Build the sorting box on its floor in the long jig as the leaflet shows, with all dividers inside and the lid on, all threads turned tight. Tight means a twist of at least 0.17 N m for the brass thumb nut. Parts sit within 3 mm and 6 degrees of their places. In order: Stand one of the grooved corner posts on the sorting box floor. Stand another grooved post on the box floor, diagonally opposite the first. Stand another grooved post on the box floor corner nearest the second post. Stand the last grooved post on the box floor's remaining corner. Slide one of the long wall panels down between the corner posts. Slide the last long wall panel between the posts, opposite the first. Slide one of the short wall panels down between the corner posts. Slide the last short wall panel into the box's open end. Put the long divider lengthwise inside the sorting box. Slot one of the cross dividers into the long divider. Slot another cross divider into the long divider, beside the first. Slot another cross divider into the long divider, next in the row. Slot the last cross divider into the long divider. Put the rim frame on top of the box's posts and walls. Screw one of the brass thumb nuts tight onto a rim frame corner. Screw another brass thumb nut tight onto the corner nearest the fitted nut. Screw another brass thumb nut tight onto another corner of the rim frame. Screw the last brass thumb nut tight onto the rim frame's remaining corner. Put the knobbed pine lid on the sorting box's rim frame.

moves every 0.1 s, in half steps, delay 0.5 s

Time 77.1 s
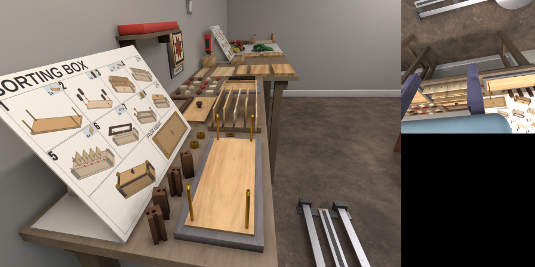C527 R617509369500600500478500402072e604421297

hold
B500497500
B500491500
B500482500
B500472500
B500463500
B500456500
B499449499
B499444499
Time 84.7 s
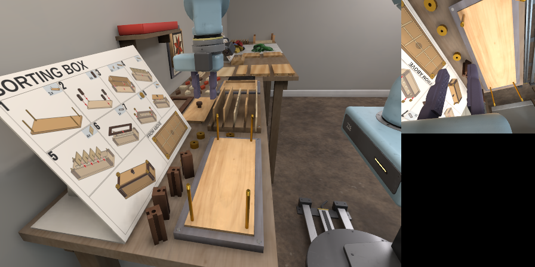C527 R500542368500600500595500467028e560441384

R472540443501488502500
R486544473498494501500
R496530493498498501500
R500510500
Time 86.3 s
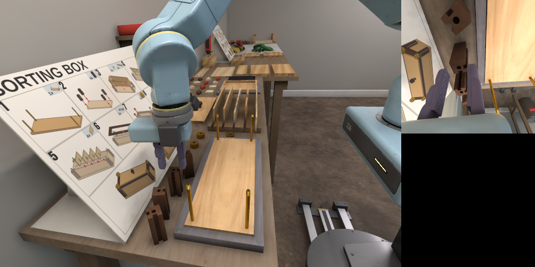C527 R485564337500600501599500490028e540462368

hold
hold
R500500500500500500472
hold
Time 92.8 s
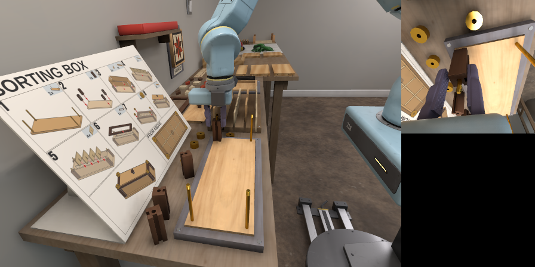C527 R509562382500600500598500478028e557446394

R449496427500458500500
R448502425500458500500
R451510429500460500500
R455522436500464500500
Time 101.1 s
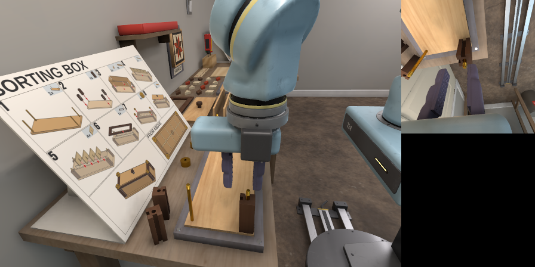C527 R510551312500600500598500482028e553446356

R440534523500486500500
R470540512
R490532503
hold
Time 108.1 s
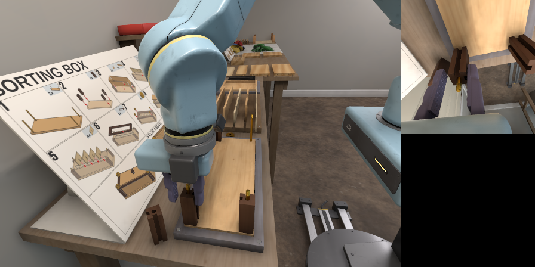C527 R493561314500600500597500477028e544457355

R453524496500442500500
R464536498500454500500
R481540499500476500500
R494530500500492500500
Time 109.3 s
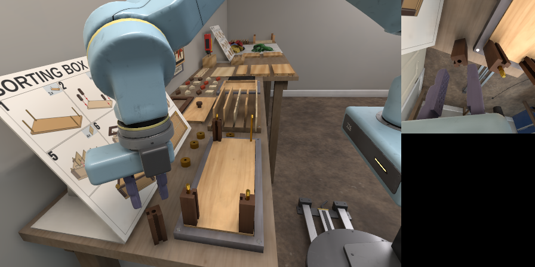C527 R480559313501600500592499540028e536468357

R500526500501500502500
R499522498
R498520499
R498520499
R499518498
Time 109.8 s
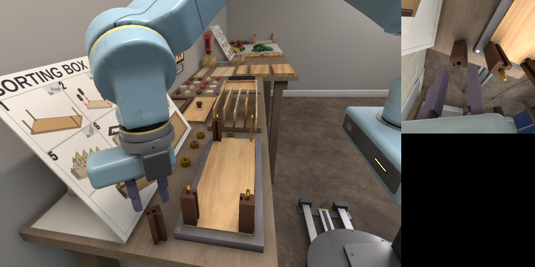C527 R480562313501600500592499540028e535470357

R499510498
hold
hold
hold
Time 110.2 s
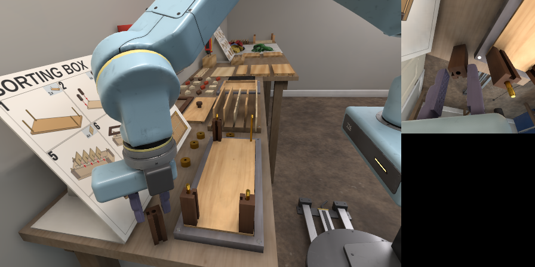C527 R480567313500600501592500540028e534473356

R500500500500500500472
hold
hold
hold
hold
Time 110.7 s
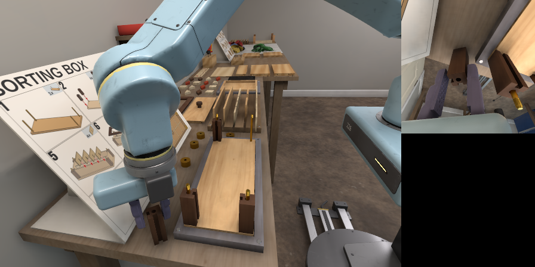C527 R480569312500600501592500540028e534474356

hold
R500486500
R500460500
R501432502
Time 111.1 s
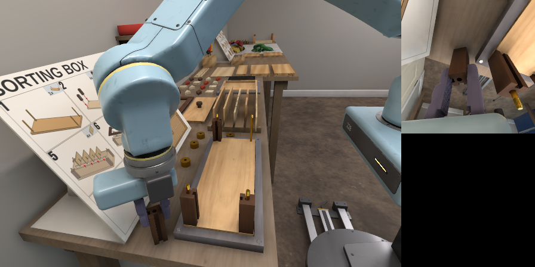C527 R480569312500600501592500540021e534474356

R502410501
R511406511500504500500
R526416532499508498500
R543442557499514498500e541436549
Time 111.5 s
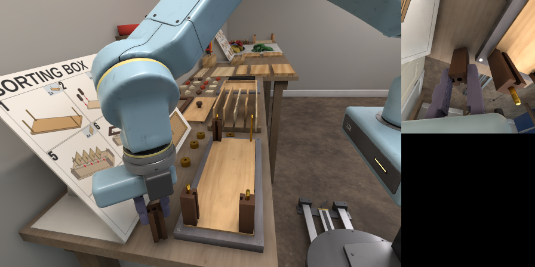C527 R480565312500600501592500540021e535471356

R555476572500520500500e543440557
R564494580500524500500
R567500583501524498500
R565500584502522499500
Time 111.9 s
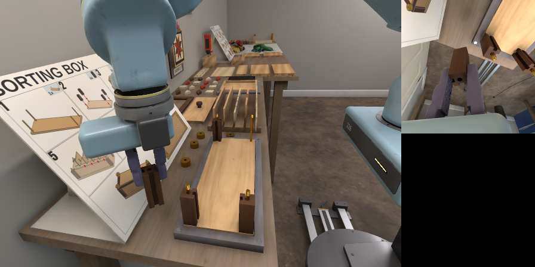C527 R482545316500600500593500537021e542459360

R562502582500522500500
R565502584500524500500
R565500586499524498500
R565500584499524498500
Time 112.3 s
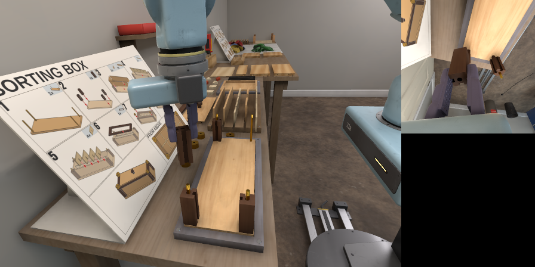C527 R496542333500600500598500521021e552446371

R564500582502524499500
R564502582502522499500
R564500582500522500500
R555502572500520500500
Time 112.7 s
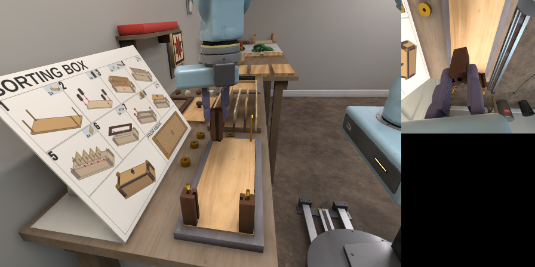C527 R510542351500600500600500503021e564437380

R539504551499514498500
R523506529499508498500
R510502512
hold
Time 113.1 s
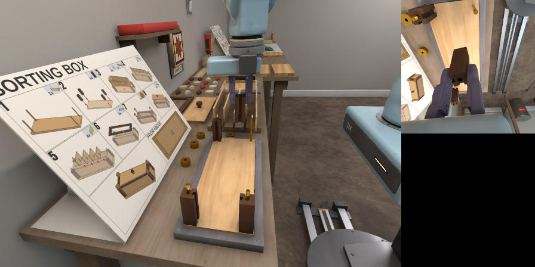C527 R525542370500600500599500485021e577430386

R500500500
hold
hold
R500506500
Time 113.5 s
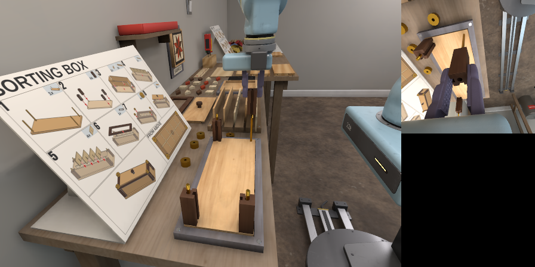C527 R531543377500600500598500478021e581428388

R500510500499502498500
R500510500
R500508500
R500506500
hold
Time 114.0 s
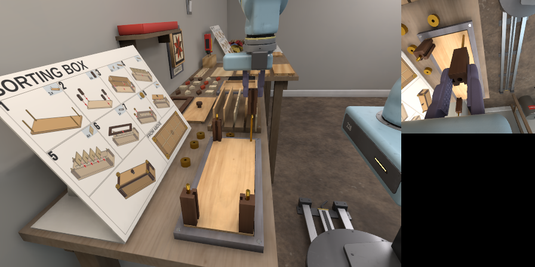C527 R531543377501600500598499478021e580428388

hold
hold
R500514500
R500530500
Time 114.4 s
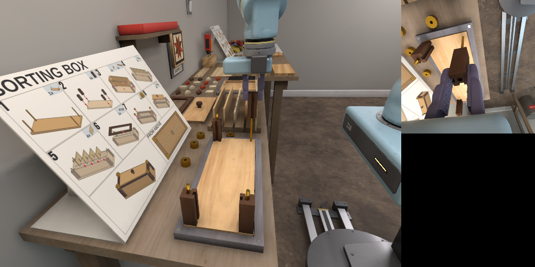C527 R531545377501600500597499477021e579429389

R500538500
R500540500
R498540501
R500540500
R500536500
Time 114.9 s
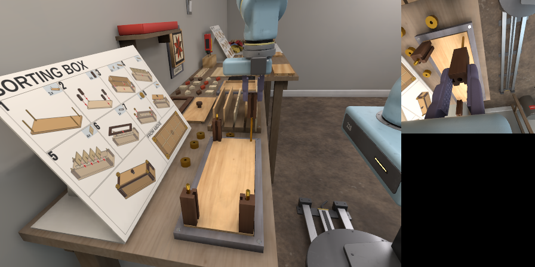C527 R531547377502600500597498477021e576431389

R500536500501500502500
R500526500
R500516500
hold
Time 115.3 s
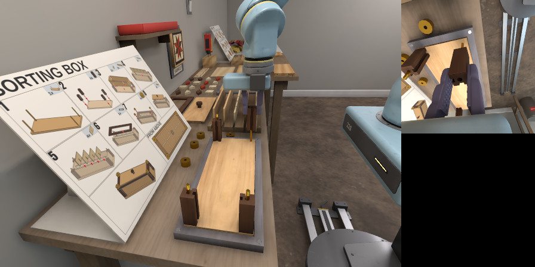C527 R531556377502600500597498477021e569435389

hold
hold
hold
R500502500500500500510
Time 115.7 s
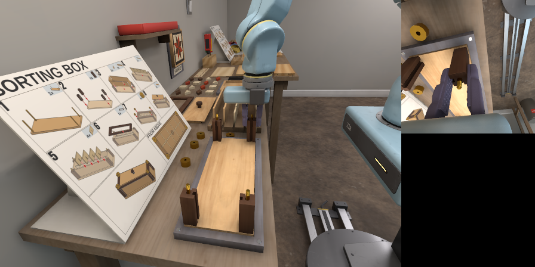C527 R531563377501600500597499477021e564438388

R500502500500500500507
hold
hold
R502482499
R508452498
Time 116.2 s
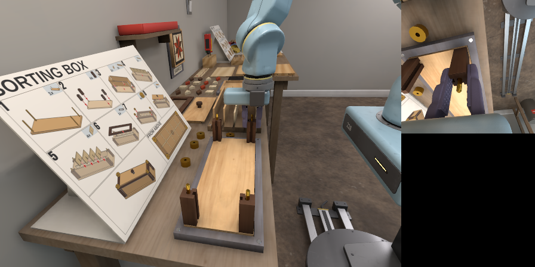C527 R531563377501600500597499477022e564438388

R508438508500512500500
R501444525500534500500
R492464538499552498500
R490484546499562498500
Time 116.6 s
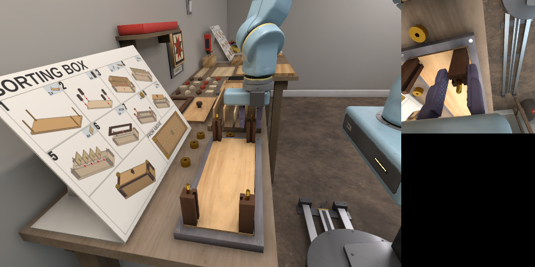C527 R531562377501600500597499477028e565438388

R491496550500566500500
R490500553500568500500
R490500553500568500500
R489502551502570499500
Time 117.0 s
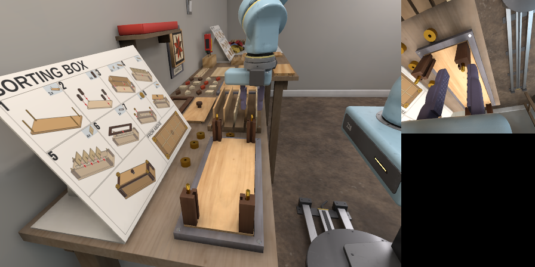C527 R531551382501600500590499456028e575431389

R491502550502568499500
R489500551500568500500
R491500550500566500500
R491500550502568499500
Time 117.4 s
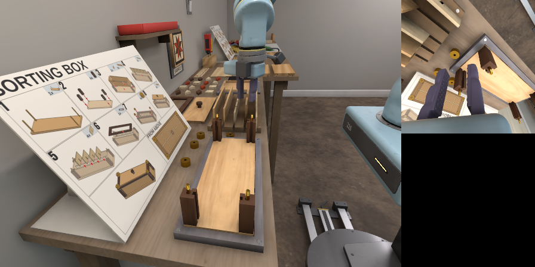C527 R529550393501600499556499417028e575432391

R491500548502566499500
R489500551500568500500
R490500553500568500500
R489500551500568500500
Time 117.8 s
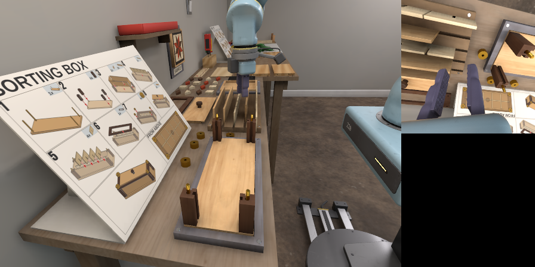C527 R527550404501600499506499400028e574433393

R489500549500566500500
R489500551500568500500
R491502550500568500500
R491500550500568500500
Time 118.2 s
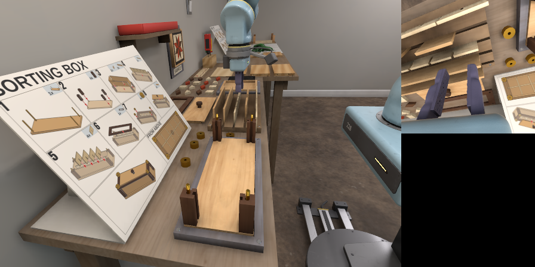C527 R525550416501600500455500411028e571435394

R489500551500568500500
R489502551500566500500
R489506551500566500500
R491516550500566500500
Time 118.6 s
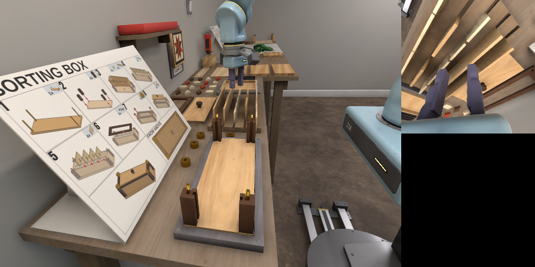C527 R522550427500600500416500445028e567438395

R493528541499554498500
R494540524500532500500
R498536509500514500500
hold
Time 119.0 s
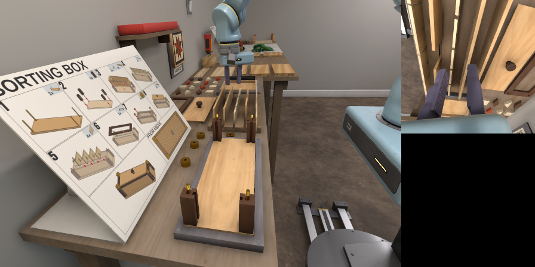C527 R520551438500600500400500494028e562443397

R501502502
hold
hold
R502512499502500499487
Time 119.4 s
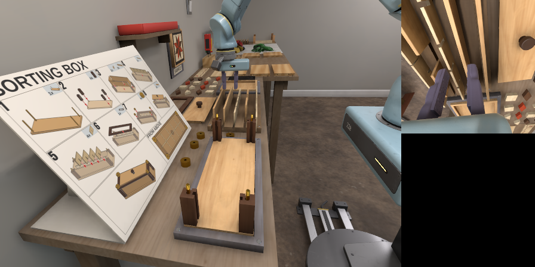C527 R519558444500600500403501522028e557449400

R502524501
R502528501
R504526501501500502500
R504522499
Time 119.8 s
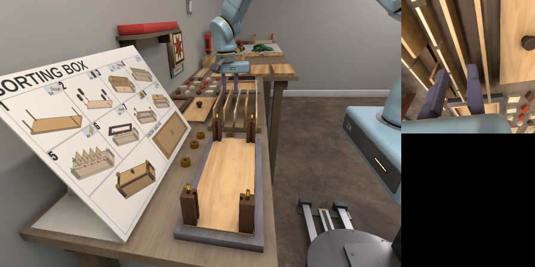C527 R519558444501600500402501522028e556449400

R504518499
R501510498
hold
R500500500
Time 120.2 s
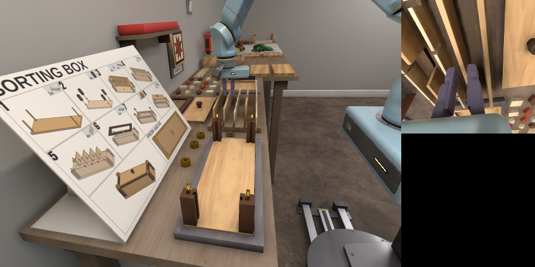C527 R520564445500600501403500522015e555452402

hold
R500500500500500500485
hold
R500500500
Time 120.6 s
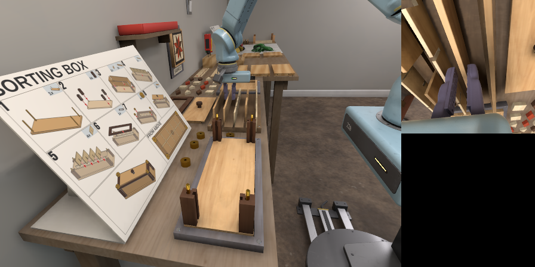C527 R520566444500600501403500522015e554453402

hold
hold
hold
R500498500
R500494500
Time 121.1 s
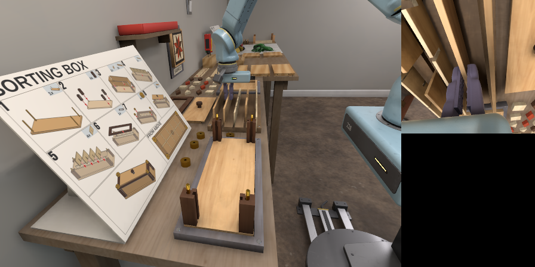C527 R520566444500600501403500522005e554453402

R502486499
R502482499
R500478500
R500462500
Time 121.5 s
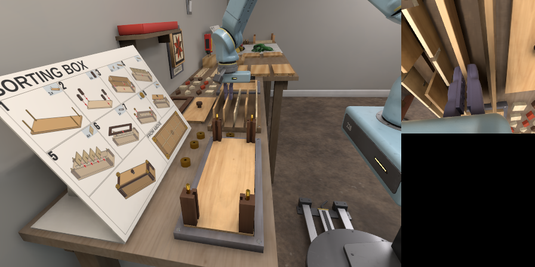C527 R521566444500600501403500522004e554453402

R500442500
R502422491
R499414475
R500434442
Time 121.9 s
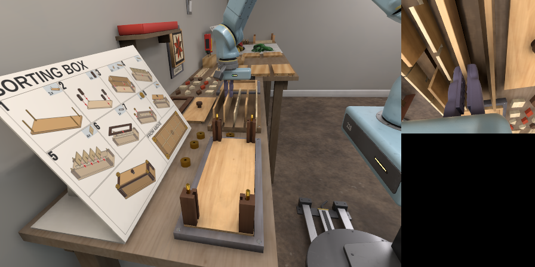C527 R521562444500600501403500522004e556451401

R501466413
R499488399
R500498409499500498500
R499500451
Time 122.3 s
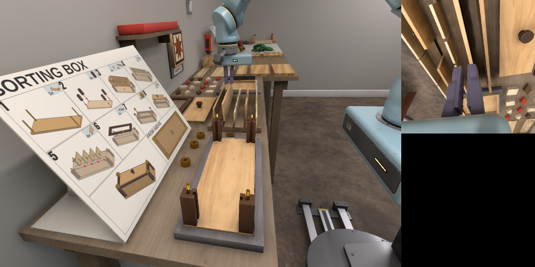C527 R521546442500600501403499522002e562442395

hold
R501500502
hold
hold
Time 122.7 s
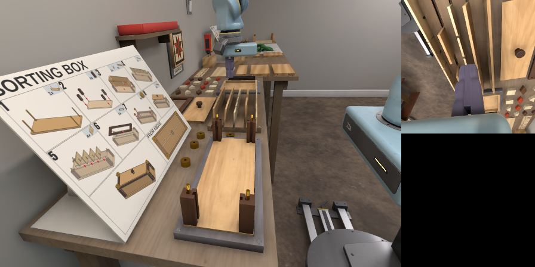C527 R521542422500600501403500522000e566436382

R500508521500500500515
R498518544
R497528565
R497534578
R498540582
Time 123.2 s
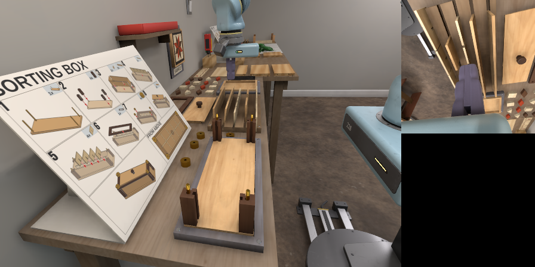C527 R520542420500600501403500522000e566435381

R498546573
R498546546
R500540521
R500522506
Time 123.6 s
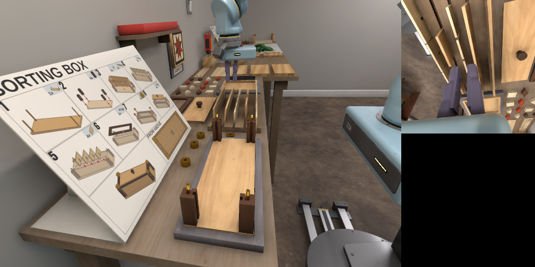C527 R520546431501600501403500522015e562441390

R500506500
hold
hold
R500512500500500500505
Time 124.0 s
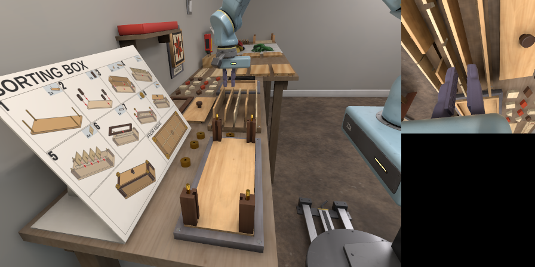C527 R520556444501600500403501522015e557449399

R500526500
R502530499
R504524499
R504522499
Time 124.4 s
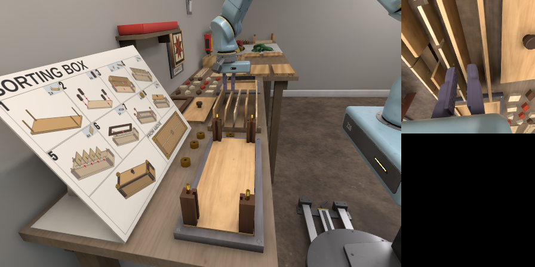C527 R520558444501600501403500522015e556449399

R504520499
R502512499
R502502499501500502500
hold
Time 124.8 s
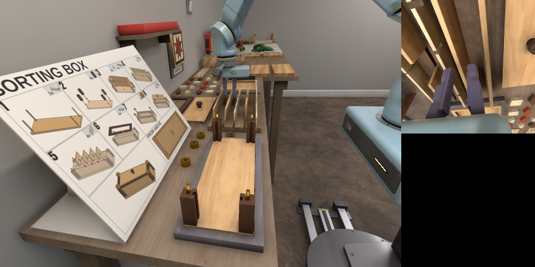C527 R520563444501600501402500522020e555452401

hold
R498500501
hold
R500500500500500500480
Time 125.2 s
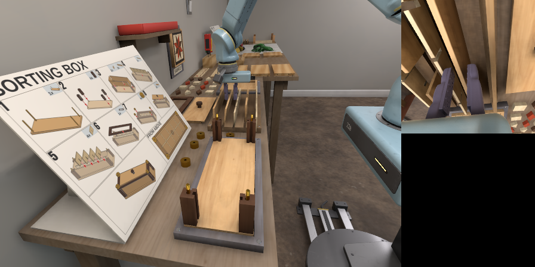C527 R521566444501600501403500522020e554453402

hold
hold
hold
hold
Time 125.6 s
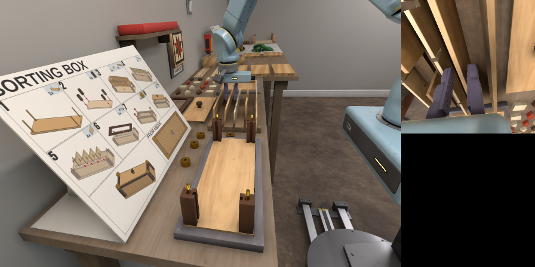C527 R521566444500600501403500522020e554453402

hold
R500496500
R500490500
R500484500
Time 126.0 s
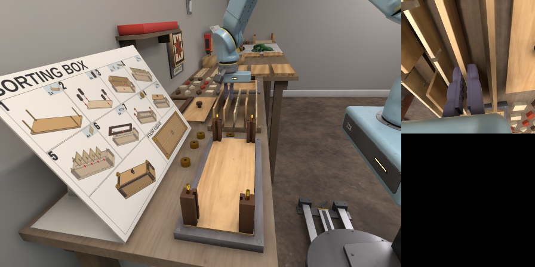C527 R521566444500600501403500522005e554453402

R500480500
R500470500
R500454500
R501432496
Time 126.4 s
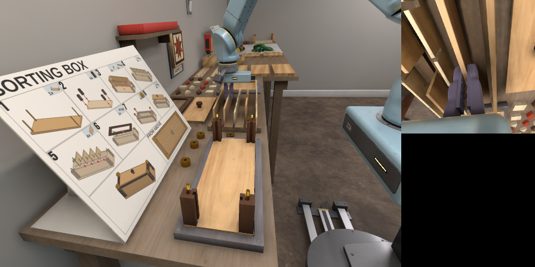C527 R521566444500600501403500522004e554452402

R501414487
R499420461
R500450427499500498500
R500478402
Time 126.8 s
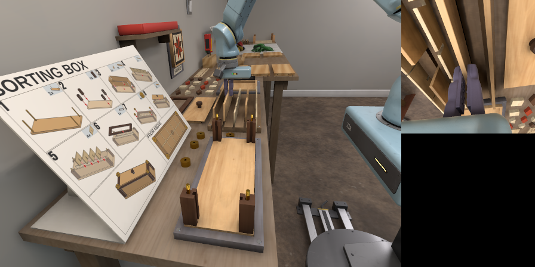C527 R521560444500600501403500522004e557448399

R500494396
R500498394
R498500395
R500500394
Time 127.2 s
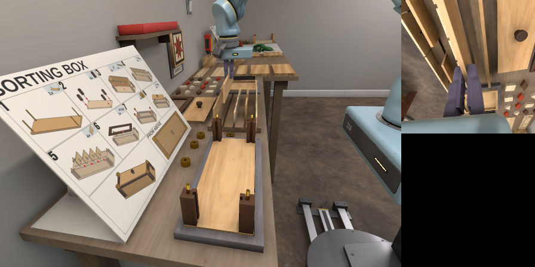C527 R521543438500600501403499522004e564439390

R500500394
R500500394
R499500392
R498500395
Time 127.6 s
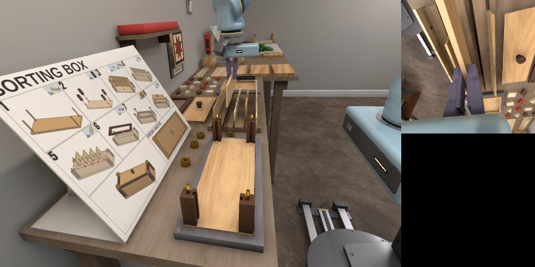C527 R520542415500600501403500522004e568434376

R500500396
R500500394
R500500394
R500500394
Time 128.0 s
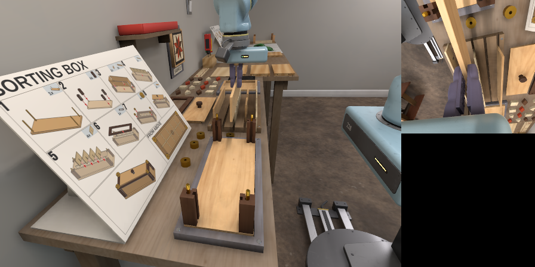C527 R520542391500600501403500523004e571431364

R500500396
R500502411
R499506438
R499506465499500498500
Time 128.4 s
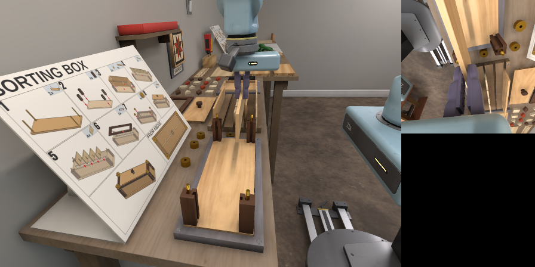C527 R520542368500600501403500523004e574431353

R500502485
hold
hold
hold
